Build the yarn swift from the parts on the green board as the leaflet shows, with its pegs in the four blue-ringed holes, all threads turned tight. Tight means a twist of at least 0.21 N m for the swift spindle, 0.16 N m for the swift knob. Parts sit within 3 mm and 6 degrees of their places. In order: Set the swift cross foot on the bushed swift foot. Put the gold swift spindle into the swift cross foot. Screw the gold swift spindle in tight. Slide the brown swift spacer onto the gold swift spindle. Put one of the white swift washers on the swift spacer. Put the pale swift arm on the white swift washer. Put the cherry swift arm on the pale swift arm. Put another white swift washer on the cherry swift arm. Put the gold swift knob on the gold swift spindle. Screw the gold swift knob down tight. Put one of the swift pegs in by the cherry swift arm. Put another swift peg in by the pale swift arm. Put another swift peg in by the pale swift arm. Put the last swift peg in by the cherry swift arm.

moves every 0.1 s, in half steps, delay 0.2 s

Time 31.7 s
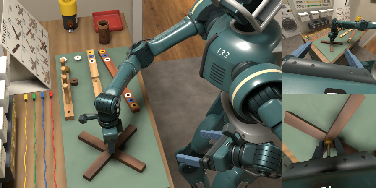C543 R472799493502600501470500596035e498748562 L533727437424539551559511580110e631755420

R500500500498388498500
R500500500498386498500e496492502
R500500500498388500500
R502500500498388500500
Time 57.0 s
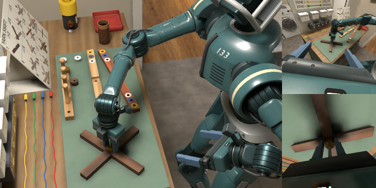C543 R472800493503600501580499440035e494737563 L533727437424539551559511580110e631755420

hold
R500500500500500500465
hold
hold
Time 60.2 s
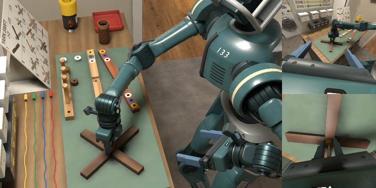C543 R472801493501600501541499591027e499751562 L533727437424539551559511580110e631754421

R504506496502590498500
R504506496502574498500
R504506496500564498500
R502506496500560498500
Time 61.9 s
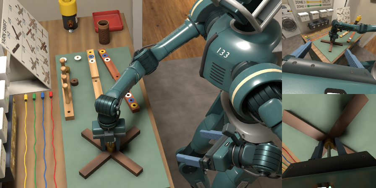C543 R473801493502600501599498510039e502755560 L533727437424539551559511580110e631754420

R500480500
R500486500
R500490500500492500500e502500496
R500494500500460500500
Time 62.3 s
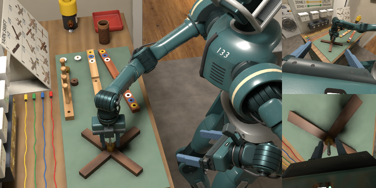C543 R473796493502600501599498510039e501753560 L533727437424539551559511580110e631754420

R500496500500424500500
R498496500500406500500
R500498500498404498500
R500498500498402498500
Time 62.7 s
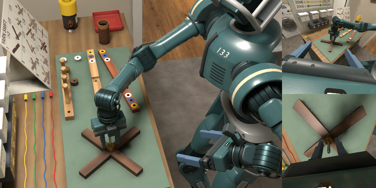C543 R473795493502600501589498545039e500752560 L533727437424539551559511580110e631754421

R500498502498402500500
R500496500498402500500
R500494500500410500500
R500476500500442500500
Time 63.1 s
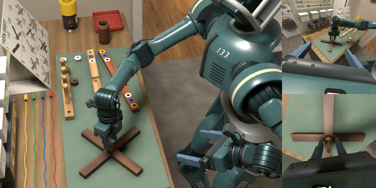C543 R472794493502600501538499593039e498748562 L533727437424539551559511580110e631754421

R500454502e494484501
R495430513498496502500e487476510
R487422528499498508500e475456531
R470440558500496516500e465446568
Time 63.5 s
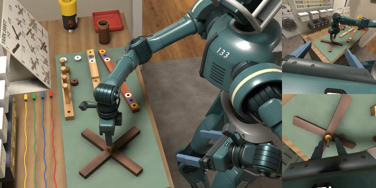C543 R472787493502600501504499600039e496744562 L533727437424539551559511580110e631754421

R457472583499494524500e469466598
R451502598497494527500
R449518600497494528500
R449524600497492528500
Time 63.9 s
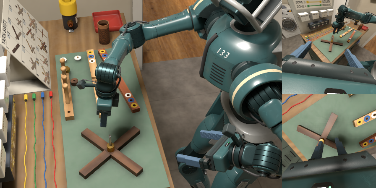C543 R465777507488599499500501600039e490736575 L533727437424539551559511580110e631755420

R449526600497492528500
R449526598497492528500
R449524598497494528500
R449522598497494528500
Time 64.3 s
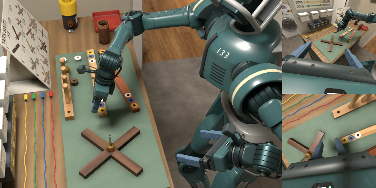C543 R455782528468594496494503600039e491739599 L533727437424539551559511580110e631755420

R449522598497492528500
R449522598497492528500
R451522598497492528500
R451522598497492530500
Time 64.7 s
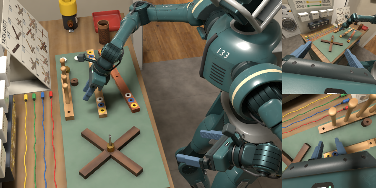C543 R444787549449586491488503599039e498741621 L533727437424539551559511580110e631755420

R451522598497494530500
R451522598497494528500
R454518592497494527500
R464514572498494522500
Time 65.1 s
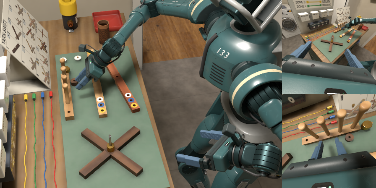C543 R433792570432572487483502598039e509742638 L533727437424539551559511580110e631755420

R476510551498496516500
R485506530499498510500
R490504517
R495502507500500502500
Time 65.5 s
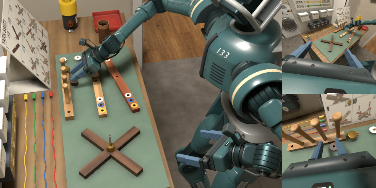C543 R426794584423562483479500598039e518742646 L533727437424539551559511580110e631755420

R498500502
hold
hold
hold
hold
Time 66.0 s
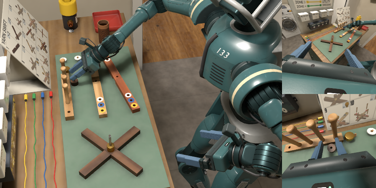C543 R426795585422561483478500598039e519742646 L533727437424539551559511580110e631755420

Re508518499
Re516534498
Re518540496
Re517538494
Re517540492
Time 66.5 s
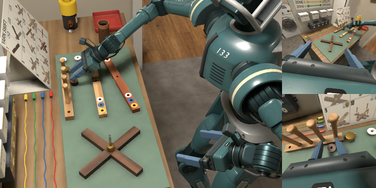C543 R426795585422561483478500598039e520745646 L533727437424539551559511580110e631755420

Re517542490
Re519544488
Re518544484
Re520546480
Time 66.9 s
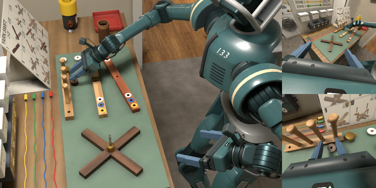C543 R426795585423561483478500598039e523754644 L533727437424539551559511580110e631755420

Re519550476
R498498500e517546474
Re512530483
R500500500
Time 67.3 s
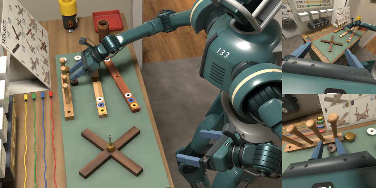C543 R426795585423561483478500598039e527763640 L533727437424539551559511580110e631755420

hold
R500500500
hold
R500504500
R500522502500500502500
R502538502502502502500
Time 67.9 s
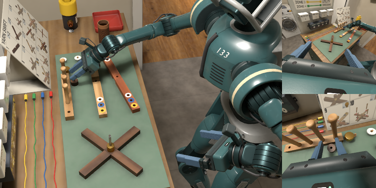C543 R426795585423561483478499598039e529767638 L533727437424539551559511580110e631755420

R502542502
R500534500
R500524500
R500512500
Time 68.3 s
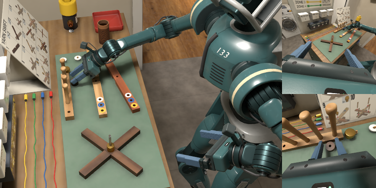C543 R426801586422560484479498598039e530770636 L533727437424539551559511580110e631755420

R500506500
hold
hold
R500500500500500500486
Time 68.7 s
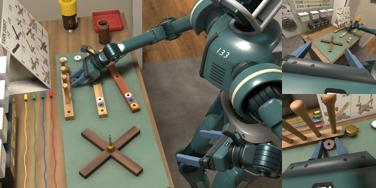C543 R426804586422560484479498598039e531771635 L533727437424539551559511580110e631755420

hold
hold
hold
hold
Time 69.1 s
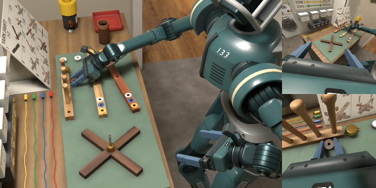C543 R426804586422560484479498598029e531771635 L533727437424539551559511580110e631755420

R500500500500500500494
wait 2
R502480498
R505460491500496500500
R516450466500488500500
R529454434500480500500
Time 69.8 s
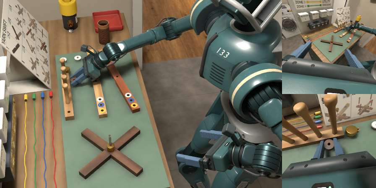C543 R426802585422560484479498598029e531771636 L533727437424539551559511580110e631755420

R540464411500472500500
R545472400500468500500e483494494
R547474398498468500500
R547474398498468498500
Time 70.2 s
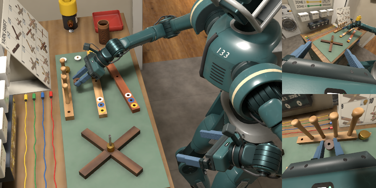C543 R433793571425560472464498593029e529769636 L533727437424539551559511580110e631755420

R547476400500468498500
R547474400500468500500
R547476400498468500500
R547474400498468498500
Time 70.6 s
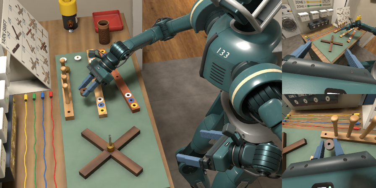C543 R443788549434561455443499582029e524769632 L533727437424539551559511580110e631755420

R549476400500468498500
R549474400500468500500
R549476402500468500500
R550474404500468500500
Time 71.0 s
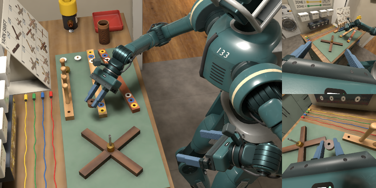C543 R453783528447561441426500567029e518770624 L533727437424539551559511580110e631755420

R549476402500468500500
R547476402498468498500
R548476406498470498500
R545478415500472500500
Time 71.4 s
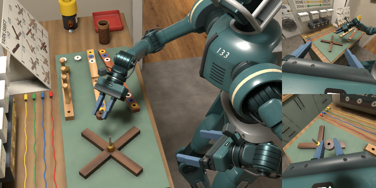C543 R463777507462561430412500548029e511770612 L533727437424539551559511580110e631755420

R533492438500478500500
R520506464500486500500
R508512485
R502512496
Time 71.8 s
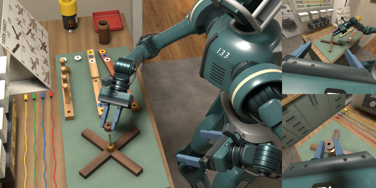C543 R471775491476561424405501531029e506768599 L533727437424539551559511580110e631755420

R500508500
hold
hold
hold
